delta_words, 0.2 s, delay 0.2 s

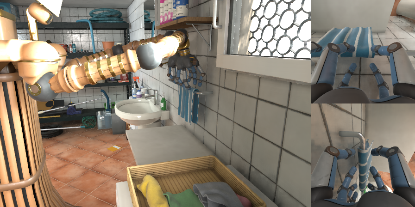R 210 223 1293, 25 97 7, -85 19 50, 71, tips 0 -45 179, 45 0 179, 0 46 179, -46 0 179. L 169 222 1453, 27 96 7, -84 20 51, 72, tips 0 46 179, 46 0 179, 0 -46 179, -46 0 179. Base. Camera 611, 0 25 97, 100 1 0

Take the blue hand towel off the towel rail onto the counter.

R right 4 down 16 tipleft 1 open 1t500500500i500500500m500501500r500500500 L right 4 down 17 away 1 tipnear 1 tipleft 2 open 1t500500500i500500500m500500500r499500500 B500500500
